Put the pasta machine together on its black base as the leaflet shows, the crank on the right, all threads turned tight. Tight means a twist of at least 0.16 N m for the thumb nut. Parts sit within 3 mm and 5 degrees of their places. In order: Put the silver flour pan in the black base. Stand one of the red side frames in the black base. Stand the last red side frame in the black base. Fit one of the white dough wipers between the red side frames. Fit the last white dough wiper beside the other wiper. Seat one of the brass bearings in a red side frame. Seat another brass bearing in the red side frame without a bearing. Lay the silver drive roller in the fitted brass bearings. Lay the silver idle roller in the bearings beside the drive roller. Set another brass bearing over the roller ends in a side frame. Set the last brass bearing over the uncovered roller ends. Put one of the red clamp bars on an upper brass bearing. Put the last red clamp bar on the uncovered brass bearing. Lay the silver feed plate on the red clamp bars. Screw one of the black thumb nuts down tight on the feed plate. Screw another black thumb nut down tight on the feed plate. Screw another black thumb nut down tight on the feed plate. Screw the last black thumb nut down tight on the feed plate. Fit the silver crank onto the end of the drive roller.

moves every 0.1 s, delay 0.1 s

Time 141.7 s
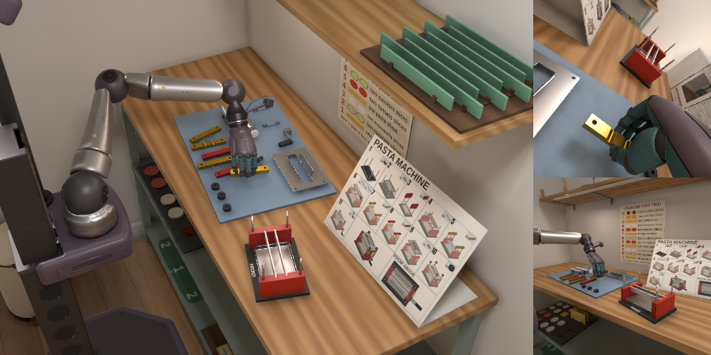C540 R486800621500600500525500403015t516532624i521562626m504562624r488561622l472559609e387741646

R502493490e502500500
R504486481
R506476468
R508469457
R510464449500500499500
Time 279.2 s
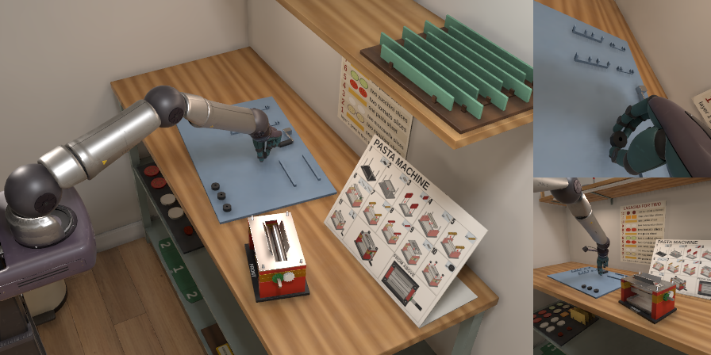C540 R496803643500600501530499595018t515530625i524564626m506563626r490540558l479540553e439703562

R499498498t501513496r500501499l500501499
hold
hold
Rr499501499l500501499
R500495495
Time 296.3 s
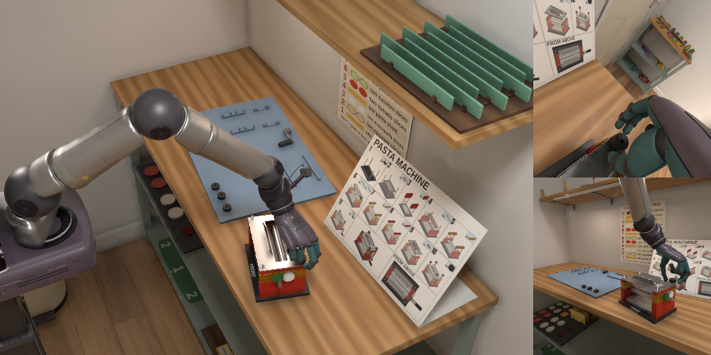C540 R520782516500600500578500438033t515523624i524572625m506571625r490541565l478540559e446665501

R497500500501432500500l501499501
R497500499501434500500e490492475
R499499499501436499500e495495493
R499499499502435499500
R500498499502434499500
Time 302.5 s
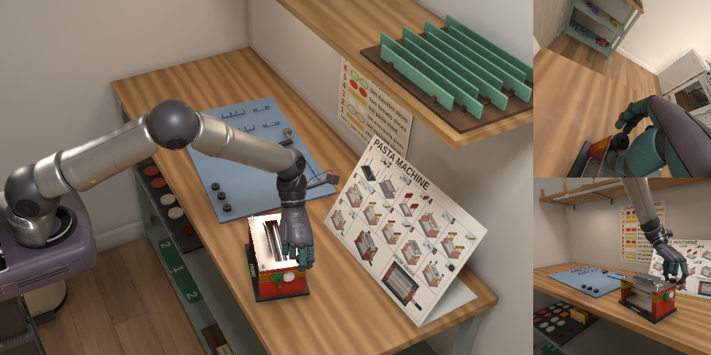C540 R521783516500600500524500403035t515522624i524572625m506572625r490540563l478539559e452675507

R497499500501433500500r500500502
R497500500501433500500r500500502
R497500500502435500500
R497500499501444499500
R498499499501454499500
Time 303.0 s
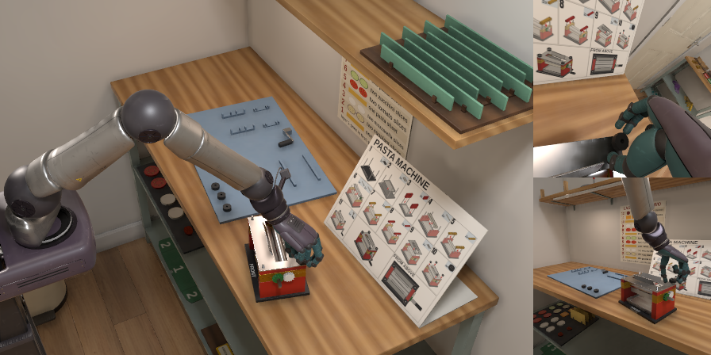C540 R520783516499600500596501474034t515522624i524572625m506572625r490540566l479539560e443662493

R498499499501463499500
R500500499501466500500
R501499499501459499500
R501498500501448499500
R500498500501439500500
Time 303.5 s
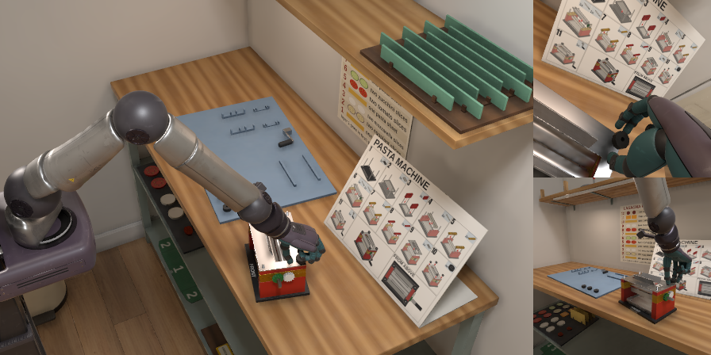C540 R520783516500600500595500532034t515522624i524572625m506572625r490540566l479539560e442661495

R497499498501434501500e518525497
R497500497501433501500
R498500497501432501500
R498500498501432500500
R499500499501433500500
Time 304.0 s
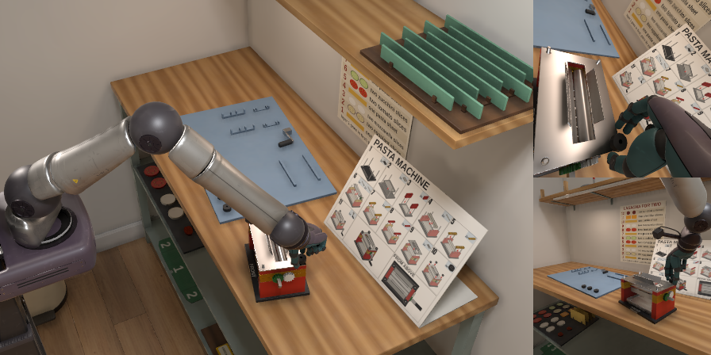C540 R520783516500600500530500595034t515522624i524572625m506572625r490540566l479539560e451674493

R498500499501450501500
R499499499500471501500
hold
hold
hold
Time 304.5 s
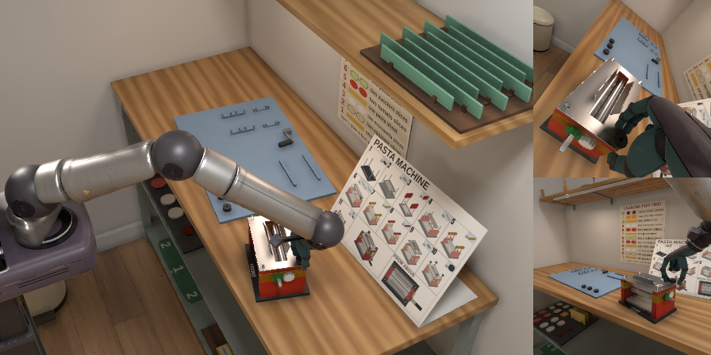C540 R520783515499600500476500597034t515522624i524572625m506572625r490540566l479539560e456684493

hold
R499500501500502500500t500509500i500492500m500491500
R498500501500505499500t500512500i500489500m500488500
R498499500500510499500t500511500i500489500m500489500e497490502
R498499500500518499500t500502499i500501500m500501499
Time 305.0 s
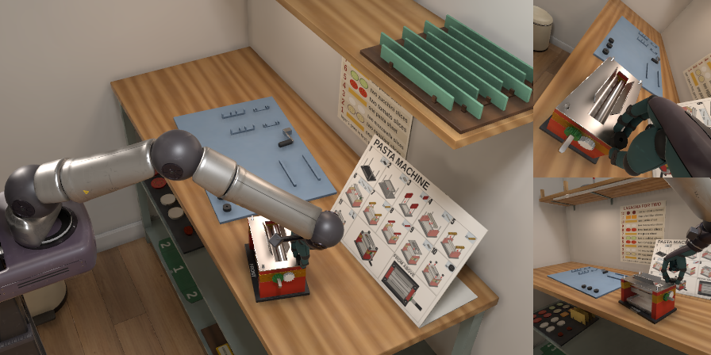C540 R520783515499600500481500598019t515529625i524563626m506563626r490540566l479539560e455683493

R498499501500533500500t501509497i499500499m500499498r500500497l500500498
R499499501500549500500t502515495i499497498m500495497
R498498501501560500500t503515495i499495498m500494497r500500497l501500497
R498498502500565499500t503516495i499492498m500492497r500500497e475459505
R498498502500567499500r500500497l501501498
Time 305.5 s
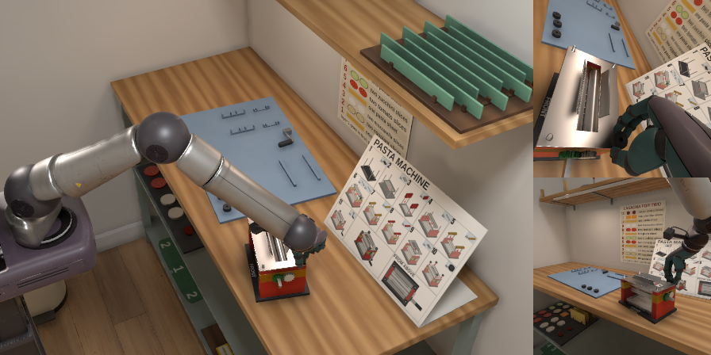C540 R520783515500600501544499590018t514530624i524563625m506563624r490540562l479540557e448670493

R499498502500566500500m500493498r500500497l500500498
R498498502500559500500t503517495i499494498m500494498r500500497l500500498
R498499502500552500500l500500498
R497499502500547500500r500501497l500501498
R498498502500551501500
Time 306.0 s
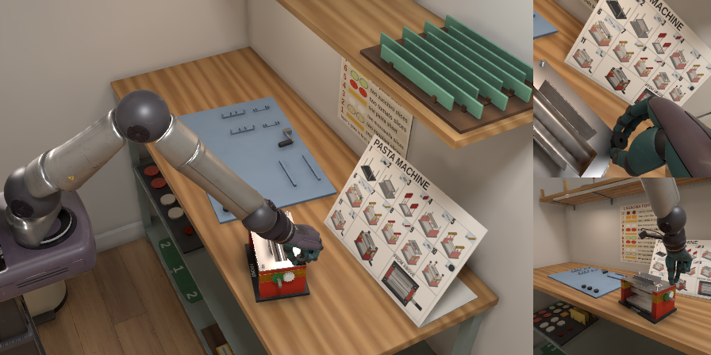C540 R520783515500600501596500528017t513530624i524562625m506563625r490540558l479540553e442662490

R499498502500557500500
R500498503500563500500t505516495r500501499l500501498
R500498503500566499500
R500498503500566500500
R500498502500566500500t505516495r499502499
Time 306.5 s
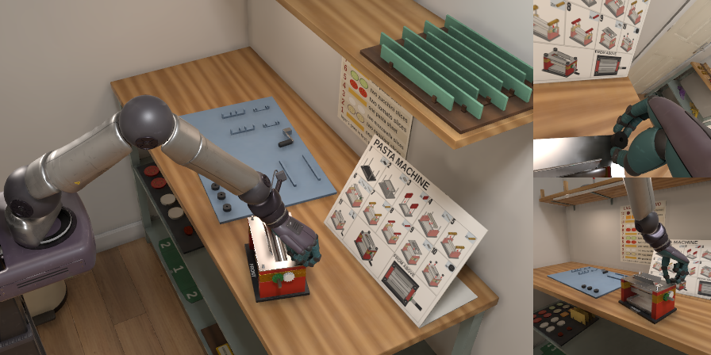C540 R520783516500600501584500445017t514531624i524563625m506563625r490541556l478542551e445665496

R501498502500567500500
R501498502500567500500
R501498502500567501500
R501498502500567501500
R501498501500567501500
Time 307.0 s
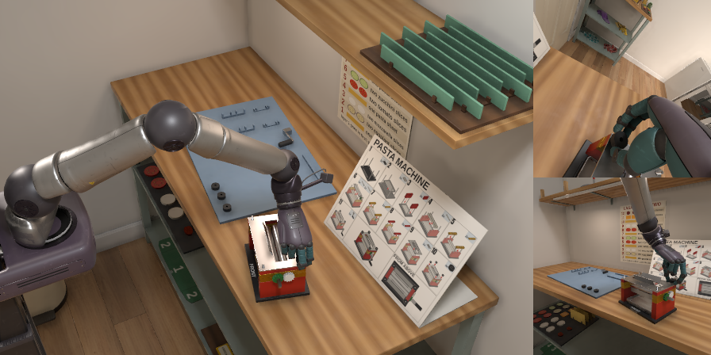C540 R520783516500600501504501400017t514531624i524563625m506563625r490543556l478542551e454679506

R501498501500567500500
R501498500500566500500
R501498500500564500500
R500498500500547500500
R500498500500527500500
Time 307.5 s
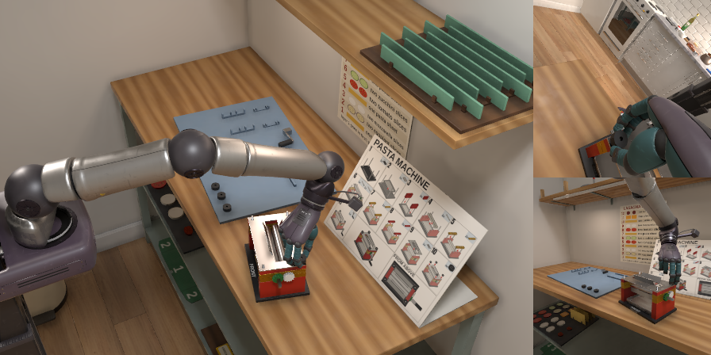C540 R520783516500600500425500434017t515532624i524564625m506564625r490543556l478542551e461700510

Rt504514496i498491498m499492497
hold
hold
R500498499
Rt501508498i499495499m500496499
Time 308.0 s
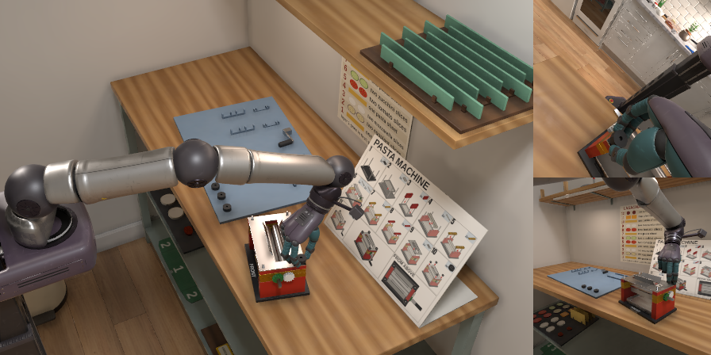C540 R520783516500600500419500441018t517532624i524565626m505563625r490543556l478542551e461703510

R500498499500499499500t500501500i500499500m500499500
R500498499500495499500t500498500i500502500m500502500
R500499499500488500500t500496500i500504500m500504500
R499499500500476500500t500492500i500506500m500507500r500499502l500499501
R499500500500460500500t499493500m501506499r500498504l500498504
R498499500500446500500m501503499r501497505l501497504
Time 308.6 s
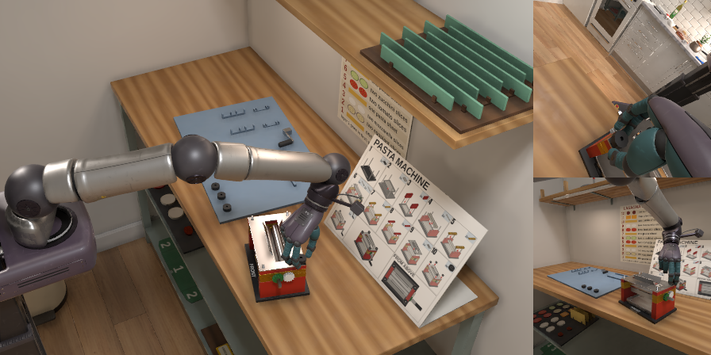C540 R520783516500600500435500424032t516524624i524571626m505571625r490542558l478541552e460697510

R498499500500438500500i500500499m501500500r500499506l501499505
R498499500500435500500
R498499501500434500500r500501503l500500503
R498499501500434500500r500500502
R497499501500434500500r500500502l500500502
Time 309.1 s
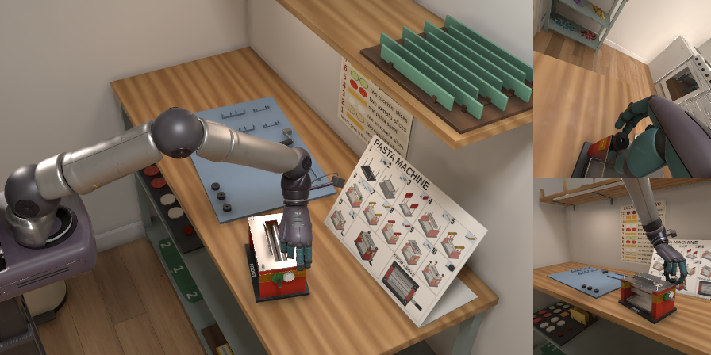C540 R521783516500600500520500402034t516523624i524571625m506571625r490541564l478539558e453677505

R497499501500435500500e478464478
R497499500500435500500l501500501
R497499500500435500500
R497500499500435500500
R497500500501442500500
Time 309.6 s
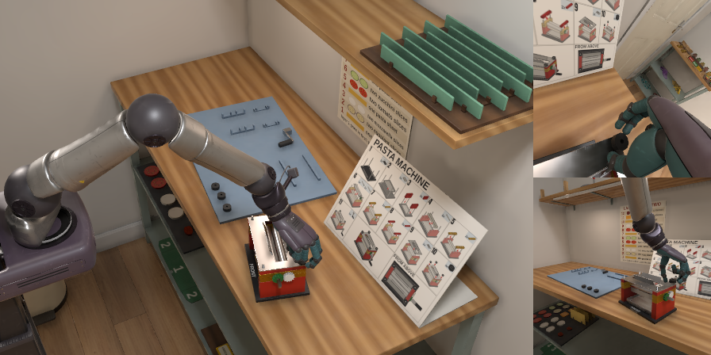C540 R520783516500600499591500458034t516523624i524571625m506571625r490541566l479539560e445664494

R498500499501456500500
R498499499501471500500
R500499499501480500500
R500499499501483500500
R500499499501484500500
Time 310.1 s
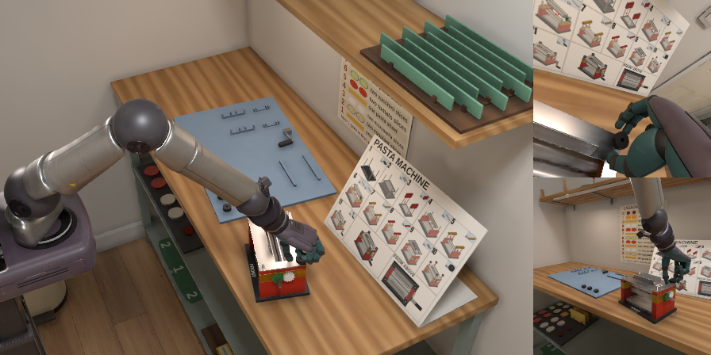C540 R519783516499600500600501505034t516523624i524571625m506571625r490541566l479539560e442662487

R499499499500484500500
R498501500500484500500e501495525
R500500501500477499500
R501498501501462499500e507500541
R500497500501448500500
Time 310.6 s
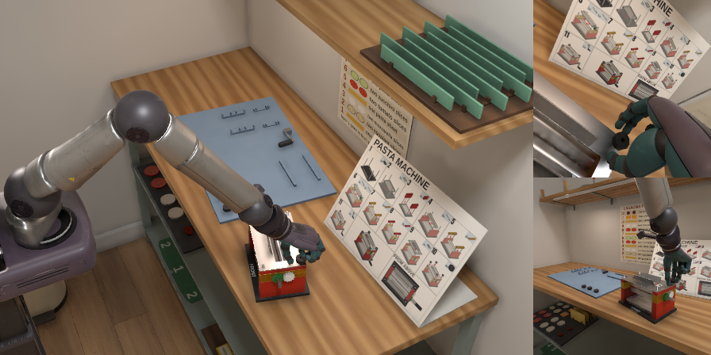C540 R520783516500600500596500529034t516523624i524571625m506571625r490541566l479539560e442661493

R497498498500439501500
R496500497500436501500
R497500497500435501500
R498500498501434501500e525543493
R498500498500434501500
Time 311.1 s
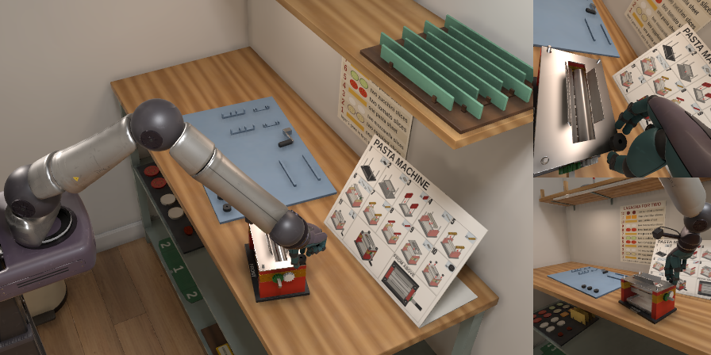C540 R520783516500600499531501595034t516523624i524571625m506571625r490541566l479539560e450672496

R498500498500444501500
R498499499500464501500
R498499500501483501500
hold
hold
